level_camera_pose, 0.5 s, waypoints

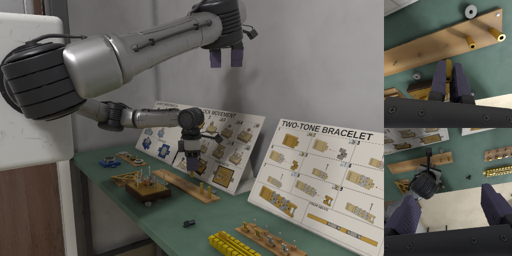R 109 -28 1021, 0 100 0, 54 0 -84, 94. L -5 328 1065, 0 100 0, 6 0 -100, 10. Base. Camera 424, 0 17 98, 100 2 0
R527493505500600500554500416094 L499582516500600500506500400010 B500500500

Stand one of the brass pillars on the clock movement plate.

L478571510500600500504500400000
